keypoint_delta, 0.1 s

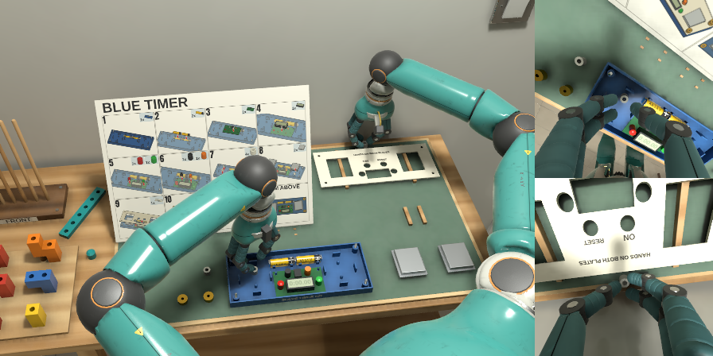R 246 957 985, -4 99 9, -100 -4 -6, 6, tips 0 -12 145, 12 13 146, -12 9 145. L -20 921 617, -2 100 -1, 80 2 60, 17, tips 0 17 146, 12 -16 147, -12 -16 147. Base. Camera 985, 1 74 67, 100 -1 0

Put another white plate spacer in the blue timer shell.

R500481497493500501503500500t500501499i500497499m500500500 L474496491505499504500499496t500500500i500500500m500500500 B500500500
